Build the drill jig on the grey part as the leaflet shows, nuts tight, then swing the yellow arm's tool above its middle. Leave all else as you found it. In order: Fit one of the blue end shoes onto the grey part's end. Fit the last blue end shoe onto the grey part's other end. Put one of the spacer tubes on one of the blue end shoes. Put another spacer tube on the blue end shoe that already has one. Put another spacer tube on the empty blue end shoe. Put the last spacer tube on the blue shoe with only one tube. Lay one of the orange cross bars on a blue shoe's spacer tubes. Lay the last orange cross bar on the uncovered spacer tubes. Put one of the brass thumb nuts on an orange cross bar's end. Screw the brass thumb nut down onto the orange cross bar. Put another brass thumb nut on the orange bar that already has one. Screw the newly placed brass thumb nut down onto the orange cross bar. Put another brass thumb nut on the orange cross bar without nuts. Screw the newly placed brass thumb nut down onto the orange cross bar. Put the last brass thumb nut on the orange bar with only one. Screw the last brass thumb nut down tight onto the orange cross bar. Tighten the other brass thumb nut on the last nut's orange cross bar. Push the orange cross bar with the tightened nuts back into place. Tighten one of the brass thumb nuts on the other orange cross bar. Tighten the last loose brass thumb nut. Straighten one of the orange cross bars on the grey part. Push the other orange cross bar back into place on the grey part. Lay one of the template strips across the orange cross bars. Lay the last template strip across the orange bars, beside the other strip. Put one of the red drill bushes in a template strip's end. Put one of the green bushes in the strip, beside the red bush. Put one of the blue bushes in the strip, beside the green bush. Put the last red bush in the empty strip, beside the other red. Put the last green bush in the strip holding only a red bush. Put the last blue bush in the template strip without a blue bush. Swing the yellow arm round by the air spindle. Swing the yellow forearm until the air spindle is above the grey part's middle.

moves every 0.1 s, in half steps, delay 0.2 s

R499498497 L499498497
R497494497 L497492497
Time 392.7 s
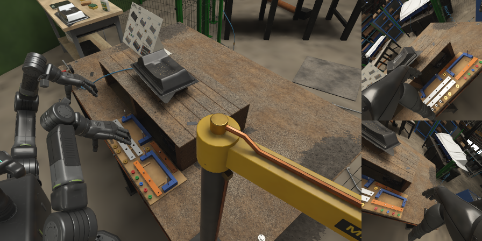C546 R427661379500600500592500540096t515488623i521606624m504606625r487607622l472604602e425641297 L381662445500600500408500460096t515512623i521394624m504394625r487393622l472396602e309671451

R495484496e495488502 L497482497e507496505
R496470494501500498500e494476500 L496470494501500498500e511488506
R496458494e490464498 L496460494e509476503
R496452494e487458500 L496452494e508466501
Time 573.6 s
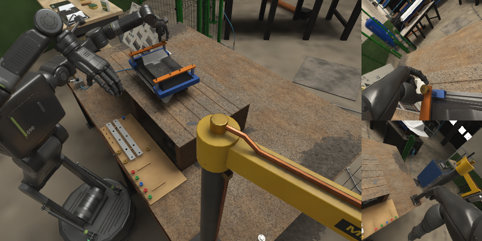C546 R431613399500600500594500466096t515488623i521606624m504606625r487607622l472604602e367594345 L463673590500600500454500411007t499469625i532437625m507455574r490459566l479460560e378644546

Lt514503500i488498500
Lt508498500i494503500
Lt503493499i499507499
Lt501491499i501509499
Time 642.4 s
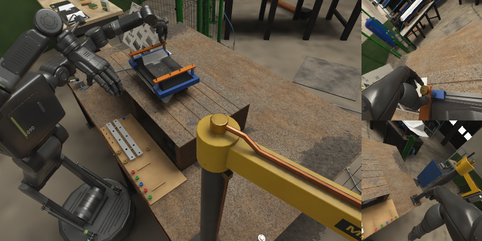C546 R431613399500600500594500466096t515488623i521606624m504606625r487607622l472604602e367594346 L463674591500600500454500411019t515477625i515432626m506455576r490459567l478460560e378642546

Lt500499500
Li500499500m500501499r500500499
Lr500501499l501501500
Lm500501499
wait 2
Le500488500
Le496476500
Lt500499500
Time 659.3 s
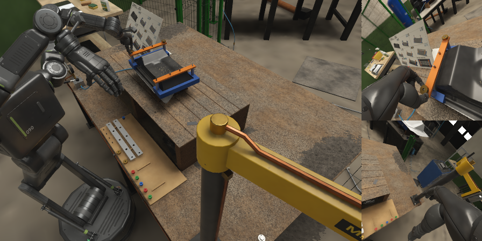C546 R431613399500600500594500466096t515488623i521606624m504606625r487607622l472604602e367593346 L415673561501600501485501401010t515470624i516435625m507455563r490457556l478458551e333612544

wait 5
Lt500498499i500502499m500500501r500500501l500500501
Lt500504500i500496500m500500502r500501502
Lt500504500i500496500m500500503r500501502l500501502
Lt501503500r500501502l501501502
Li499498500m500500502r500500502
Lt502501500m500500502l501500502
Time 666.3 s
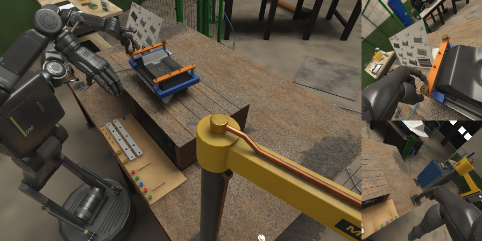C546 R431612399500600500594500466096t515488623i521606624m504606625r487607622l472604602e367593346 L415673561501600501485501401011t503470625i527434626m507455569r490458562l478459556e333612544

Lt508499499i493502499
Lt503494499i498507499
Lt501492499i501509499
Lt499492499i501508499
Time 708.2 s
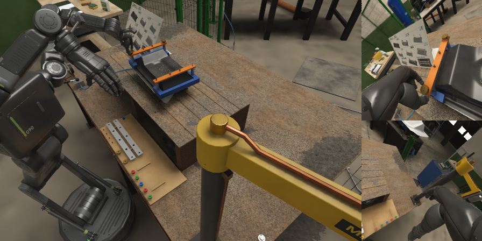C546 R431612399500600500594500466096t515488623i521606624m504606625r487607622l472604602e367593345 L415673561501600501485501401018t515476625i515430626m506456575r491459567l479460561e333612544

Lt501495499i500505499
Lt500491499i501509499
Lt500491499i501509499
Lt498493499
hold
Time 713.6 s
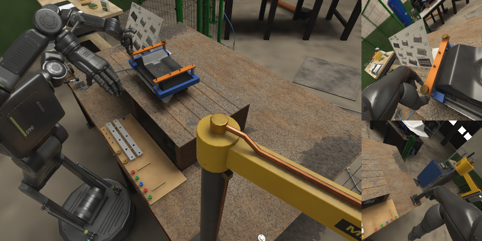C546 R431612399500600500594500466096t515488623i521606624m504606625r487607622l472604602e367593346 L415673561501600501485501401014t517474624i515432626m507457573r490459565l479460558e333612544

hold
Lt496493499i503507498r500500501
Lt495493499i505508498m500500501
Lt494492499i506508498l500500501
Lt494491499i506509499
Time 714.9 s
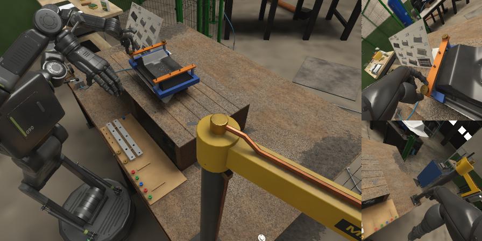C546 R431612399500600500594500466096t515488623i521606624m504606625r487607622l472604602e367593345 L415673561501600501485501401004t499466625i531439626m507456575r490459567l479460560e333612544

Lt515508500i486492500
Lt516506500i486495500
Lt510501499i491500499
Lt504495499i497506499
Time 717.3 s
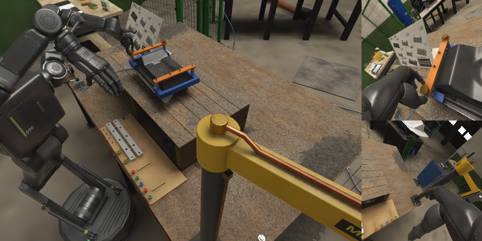C546 R431612399500600500594500466096t515488623i521606624m504606625r487607622l472604602e367593346 L415673561501600501485501401017t515475625i516430626m507456575r490459567l479460560e333612544

Lt500491499i500509499
Lt498493499i501507499
Li502507499
Lt496494499i503507499
Lt495493499i505507499
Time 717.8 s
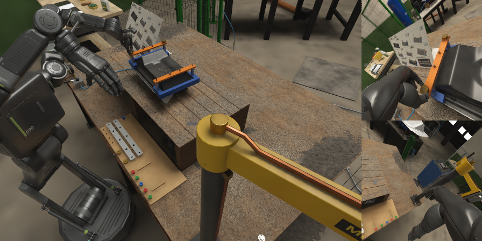C546 R431612399500600500594500466096t515488623i521606624m504606625r487607622l472604602e367593346 L415673561501600501485501401011t516471625i515435626m507456575r490459567l479460560e333612544

Lt493492499i506508498
Lt494491499i506509498
Lt495490499i505510498
Lt496490499i503510498
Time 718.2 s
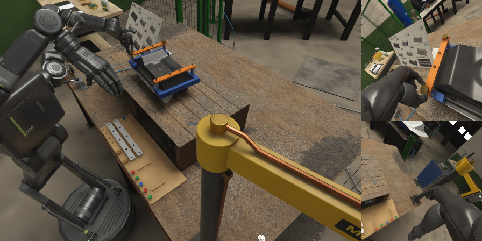C546 R431612399500600500594500466096t515488623i521606624m504606625r487607622l472604602e367593346 L415673561501600501485501401009t509470625i522436626m507456575r490459567l479460560e333612544

Lt498490499i501509498
Lt496498500i503502500
Lt495502500i504499500
Lt496503500i503498500
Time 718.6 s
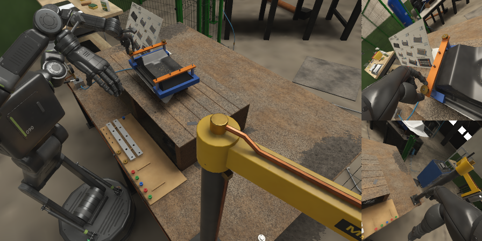C546 R431613399500600500594500466096t515488623i521606624m504606625r487607622l472604602e367593346 L415673561501600501485501401002t502465625i529440626m507456575r490459567l479460560e333612544

Lt501506500i498494500
Lt510508500i491492500
Lt515508500i485493500
Lt515506499i487496500
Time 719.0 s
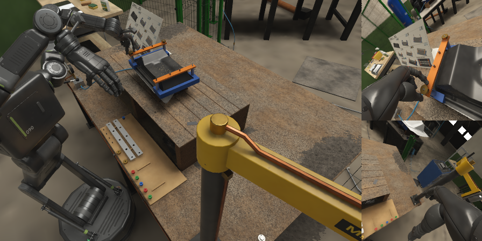C546 R431612399500600500594500466096t515488623i521606624m504606625r487607622l472604602e367593346 L415673561501600501485501401008t500469625i530436626m507456575r490459567l479460560e333612544

Lt509500499i493501500
Lt504494499i498506499
Lt501491499i500509499
Lt499492499i501508499
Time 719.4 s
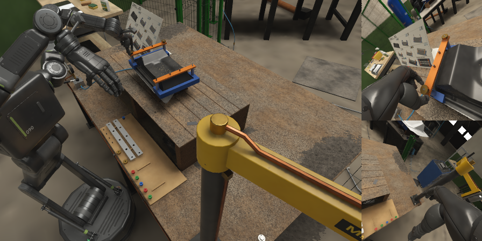C546 R431612399500600500594500466096t515488623i521606624m504606625r487607622l472604602e367593346 L415673561501600501485501401016t517474624i515431626m507456575r490459567l479460560e333612544

Lt498494499
Lt496494499i502507499
Lt495493499i504507498
Lt494492499i506508498
Lt494491499i506509498
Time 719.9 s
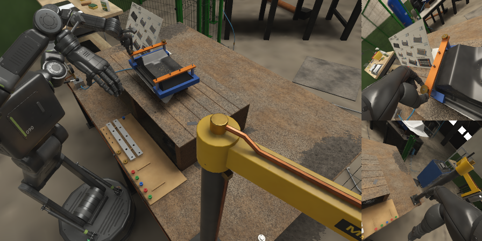C546 R431612399500600500594500466096t515488623i521606624m504606625r487607622l472604602e367593346 L415673561501600501485501401011t515471625i516435627m507456575r490459567l479460560e333612544

Lt494490498i505509498
Lt496490499i504510498
Lt497490499i502510498
Lt496497500i503503500
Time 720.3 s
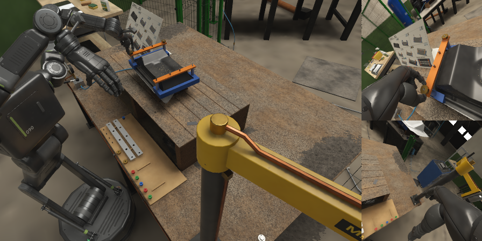C546 R431612399500600500594500466096t515488623i521606624m504606625r487607622l472604602e367593346 L415673561501600501485501401006t506468625i525437626m507456575r490459567l479460560e333612544

Lt495501500i503500500
Lt495503500i503498500
Lt499505500i500496500
Lt507507500i494493500
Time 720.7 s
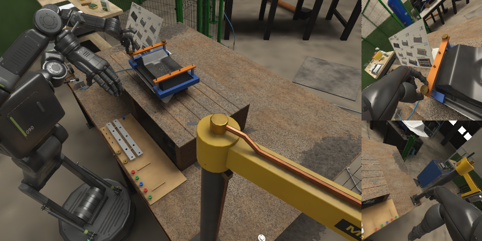C546 R431613399500600500594500466096t515488623i521606624m504606625r487607622l472604602e367593346 L415673561501600501485501401003t499466625i531440626m507456575r490459567l479460560e333612544

Lt514508500i487492500
Lt516506500i485494500
Lt511502499i490499499
Lt505496499i496505499
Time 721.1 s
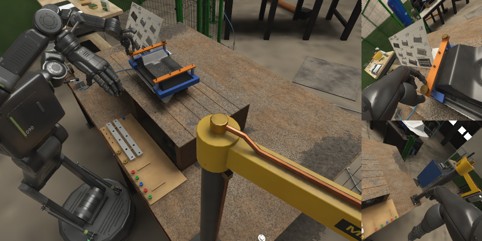C546 R431612399500600500594500466096t515488623i521606624m504606625r487607622l472604602e367593346 L415673561501600501485501401015t509474625i521431626m507456575r490459567l479460560e333612544

Lt501492499i500509499
Lt501491499i501509499
Lt498494499
Li502507499
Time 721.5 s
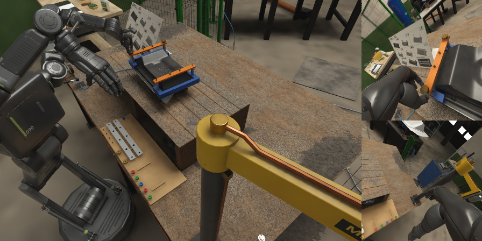C546 R431612399500600500594500466096t515488623i521606624m504606625r487607622l472604602e367593346 L415673561501600501485501401011t516471625i515435626m507456575r490459567l479460560e333612544

Lt496494499i504507499
Lt494493499i505507499
Lt494492499i506508498
Lt494491499i506509498
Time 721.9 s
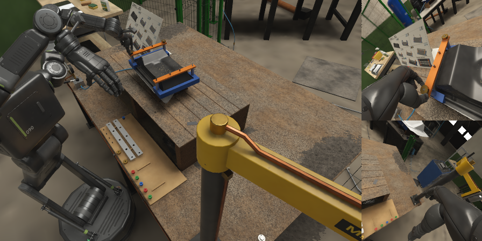C546 R431612399500600500594500466096t515488623i521606624m504606625r487607622l472604602e367593346 L415673561501600501485501401010t512471625i518435626m507456575r490459567l479460560e333612544

Lt495490499i504510498
Lt497490499i503510498
Lt499491499
Lt496499500i503501500
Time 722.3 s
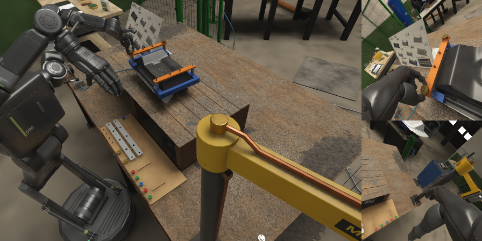C546 R431612399500600500594500466096t515488623i521606624m504606625r487607622l472604602e367593346 L415673561501600501485501401004t504466625i527439626m507456575r490459567l479460560e333612544

Lt494502500i504498500
Lt496504500i502497500
Lt503506500i497494500
Lt511508500i489492500
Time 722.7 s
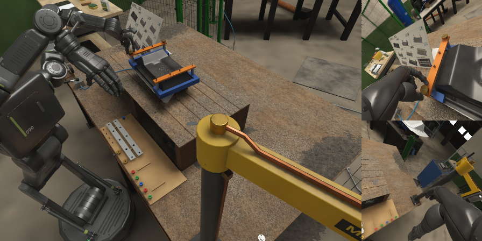C546 R431612399500600500594500466096t515488623i521606624m504606625r487607622l472604602e367593346 L415673561501600501485501401006t498467625i532438626m507456575r490459567l479460560e333612544

Lt516507499i485493500
Lt514504499i488498500
Lt508499499i494503499
Lt503494499i499507499
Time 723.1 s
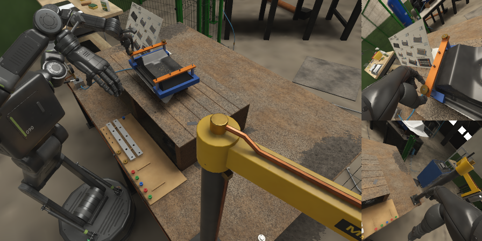C546 R431612399500600500594500466096t515488623i521606624m504606625r487607622l472604602e367593346 L415673561501600501485501401017t514475625i516430626m507456575r490459567l479460560e333612544

Lt501491499i501509499
Lt498493499i501508499
hold
Lt496494499i502507499
Lt495493499i504507499
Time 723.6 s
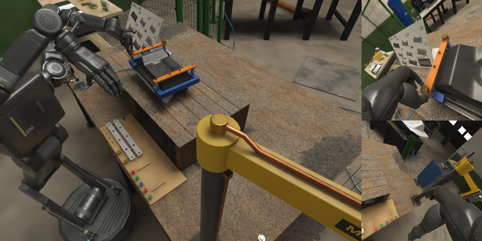C546 R431612399500600500594500466096t515488623i521606624m504606625r487607622l472604602e367593346 L415673561501600501485501401011t516471624i515435626m507456575r490459567l479460560e333612544

Lt494492499i506508498
Lt494491499i507509498
Lt494490499i505510498
Lt496490499i504510498
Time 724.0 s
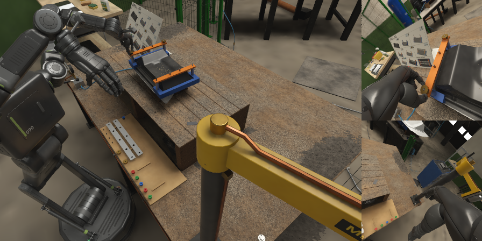C546 R431612399500600500594500466096t515488623i521606624m504606625r487607622l472604602e367593346 L415673561501600501485501401009t509470625i522436626m507456575r490459567l479460560e333612544

Lt498490499i502510498
Lt496498500i503503500
Lt495501500i503499500
Lt495503500i503498500
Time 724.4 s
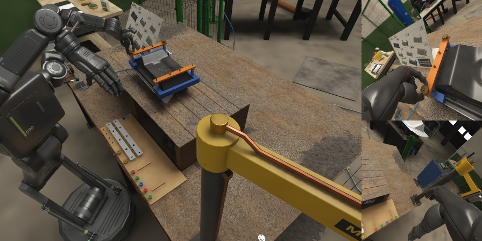C546 R431612399500600500594500466096t515488623i521606624m504606625r487607622l472604602e367593346 L415673561501600501485501401002t502465625i529440626m507456575r490459567l479460560e333612544

Lt500505500i499495500
Lt508508500i492492500
Lt515508500i486492500
L501498498t516506500i486495500
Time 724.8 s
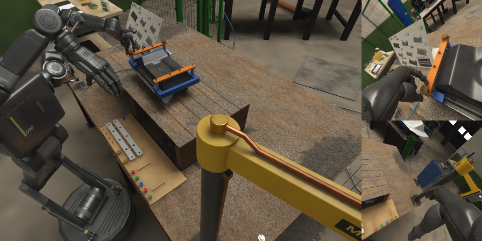C546 R431612399500600500594500466096t515488623i521606624m504606625r487607622l472604602e367593346 L415673561501600501485501401010t501470625i528435626m507456575r490459567l479460560e333612544

Lt510501499i491501500
Lt504495499i497506499
Lt501491499i500509499
Lt499492499i501508499
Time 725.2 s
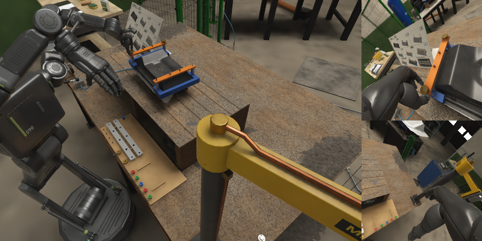C546 R431612399500600500594500466096t515488623i521606624m504606625r487607622l472604602e367593346 L415673561501600501485501401014t516473624i515433626m507456575r490459567l479460560e333612544

Lt498493499i501507499
Lt497494499i502507499
Lt496493498i504507498
Lt495492498i506507498
Lt493491499i506508498
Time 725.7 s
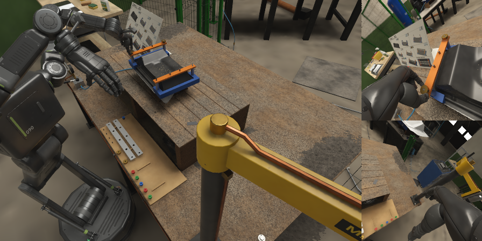C546 R431613399500600500594500466096t515488623i521606624m504606625r487607622l472604602e367593346 L415673561501600501485501401011t515471625i516435627m507456575r490459567l479460560e333612544

Lt494490499i506509498
Lt495490499i504510498
Lt497490499i502510499
Lt496497500i503503500
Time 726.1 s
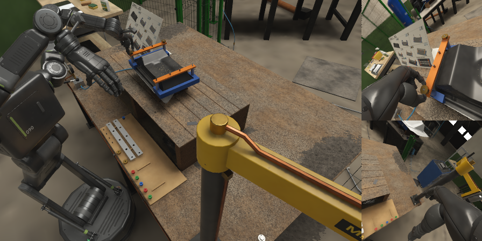C546 R431612399500600500594500466096t515488623i521606624m504606625r487607622l472604602e367593346 L415673561501600501485501401007t506468625i525437626m507456575r490459567l479460560e333612544

Lt496500500i504501500
Lt495502500i504498500
Lt498504500i501497500
Lt505506500i495493500
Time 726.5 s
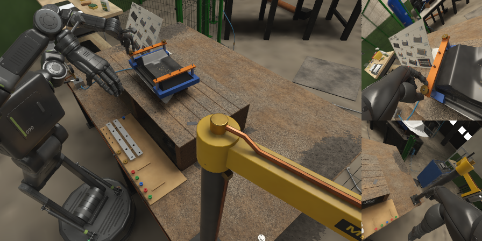C546 R431613399500600500594500466096t515488623i521606624m504606625r487607622l472604602e367593346 L415673561501600501485501401003t500466625i531440626m507456575r490459567l479460560e333612544

Lt513508500i488492500
Lt516507500i485494500
Lt512503499i489498499
Lt506497499i495503499
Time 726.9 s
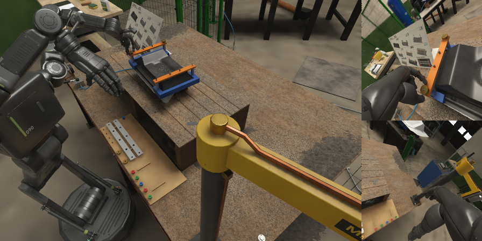C546 R431612399500600500594500466096t515488623i521606624m504606625r487607622l472604602e367593346 L415673561501600501485501401014t508473625i523432627m507456575r490459567l479460560e333612544

Lt502493499i499507499
Lt501491499i501509499
Lt499493499
Lt498494499
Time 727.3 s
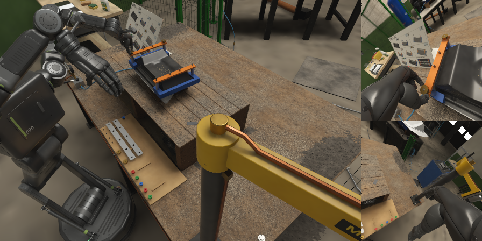C546 R431612399500600500594500466096t515488623i521606624m504606625r487607622l472604602e367593346 L415673561501600501485501401012t516471624i515434626m507456575r490459567l479460560e333612544

Lt496494499i503507499
Lt495493499i505507499
Lt493492499i506508499
Lt494491498i506509498
Lt495490499i505510498
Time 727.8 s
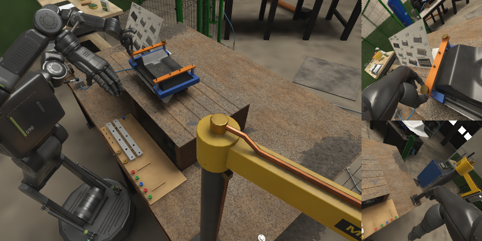C546 R431612399500600500594500466096t515488623i521606624m504606625r487607622l472604602e367593346 L415673561501600501485501401010t512471625i519435626m507456575r490459567l479460560e333612544

Lt496490499i503510498
Lt498490499i501509498
Lt496498500i503501500
Lt495501500i504499500
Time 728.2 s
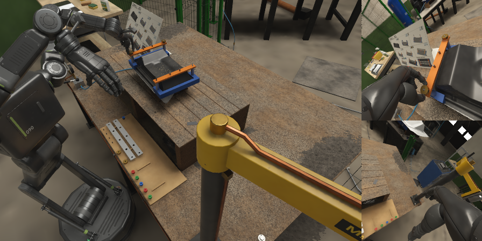C546 R431612399500600500594500466096t515488623i521606624m504606625r487607622l472604602e367593346 L415673561501600501485501401004t503466625i528439626m507456575r490459567l479460560e333612544

Lt496503500i503497500
Lt502506500i499495500
Lt510508500i491492500
Lt515508500i485493500
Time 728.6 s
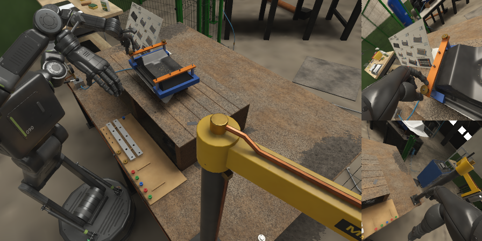C546 R431612399500600500594500466096t515488623i521606624m504606625r487607622l472604602e367593346 L415673561501600501485501401006t498467625i532438626m507456575r490459567l479460560e333612544

Lt514506499i486495500
Lt509500499i493501499
Lt504494499i498506499
Lt501491499i501510499
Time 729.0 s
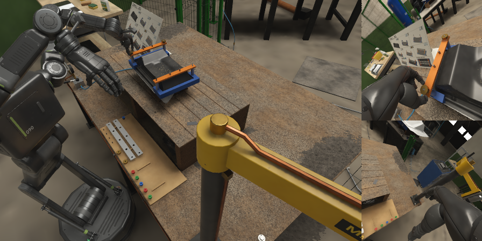C546 R431612399500600500594500466096t515488623i521606624m504606625r487607622l472604602e367593346 L415673561501600501485501401018t515475625i516430626m507456575r490459567l479460560e333612544

Lt499492499
Lt498494499i501507499
Lt497494499i502506499
Lt496493499i503507499
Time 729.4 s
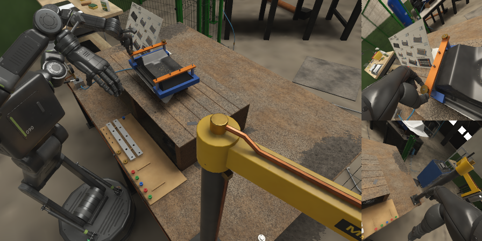C546 R431612399500600500594500466096t515488623i521606624m504606625r487607622l472604602e367593346 L415673561501600501485501401011t516471625i515435626m507456575r490459567l479460560e333612544

Lt495493499i504507499
Lt495492499i505508498
Lt495491499i505508498
Lt496491499i504509498
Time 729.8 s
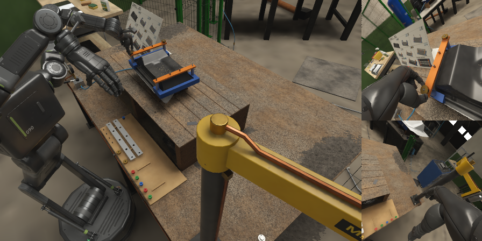C546 R431612399500600500594500466096t515488623i521606624m504606625r487607622l472604602e367593346 L415673561501600501485501401010t511470625i520435627m507456575r490459567l479460560e333612544

Lt497491498
Lt496498500i502502500
Lt496501500i503499500
Lt496503500i504497500
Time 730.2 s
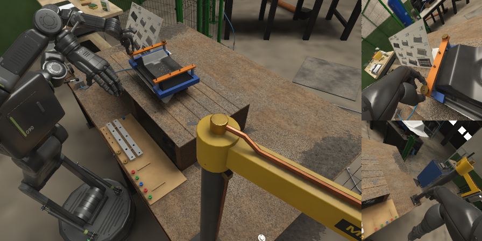C546 R431613399500600500594500466096t515488623i521606624m504606625r487607622l472604602e367593346 L415673561501600501485501401006t504468625i526438627m507456575r490459567l479460560e333612544

Lt500504500i501496500
Lt506506500i495495500
Lt512506500i489495500
Lt513504500i487497500
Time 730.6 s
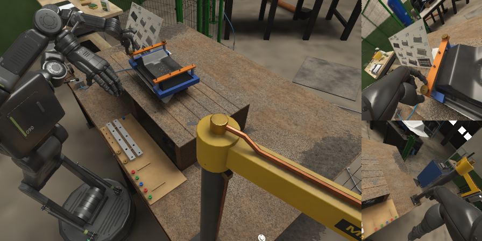C546 R431612399500600500594500466096t515488623i521606624m504606625r487607622l472604602e367593346 L415673561501600501485501401012t504472625i527433627m507456575r490459567l479460560e333612544

Lt509500499i492500499
Lt504495499i497505499
Lt501492499i500508499
Lt500491499i501509499
